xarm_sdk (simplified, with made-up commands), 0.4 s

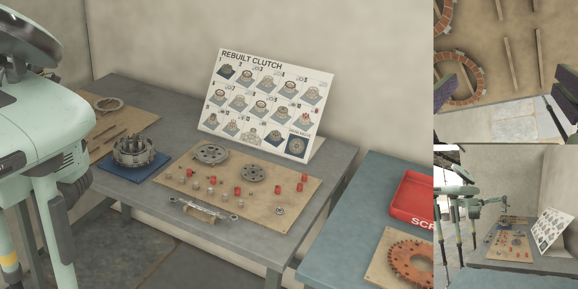R 462 440 69, 0 -1 -100, -11 -99 1, 120. Base. Camera -301 -855 856, 68 50 -53, 61 -79 3
arm.set_servo_cartesian([462.4, 439.8, 68.7, 179.5, -0.2, -6.5])
arm.set_gripper_position(850)
base.move(0.0, 0.0, 0.0)

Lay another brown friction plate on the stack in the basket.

arm.set_servo_cartesian([441.4, 527.5, 51.6, 180.0, -0.1, -6.0])
